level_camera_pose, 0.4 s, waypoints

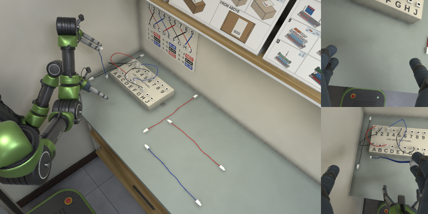R -352 851 1149, 36 80 47, 80 0 -60, 122, tips 0 -70 145, 12 69 146, -12 69 147. L -326 1076 1021, 48 84 24, 72 -23 -65, 122, tips 0 70 146, 12 -69 147, -12 -69 146. Base. Camera 1218, 0 76 65, 100 0 0
R412713537536580547580500440122t500500500i500500500m500500500 L418769505548584524572477435122t500500500i500500500m500500500 B500500500

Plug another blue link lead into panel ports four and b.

R409713541536582543581495442122i500502500m500499500 Li500501500
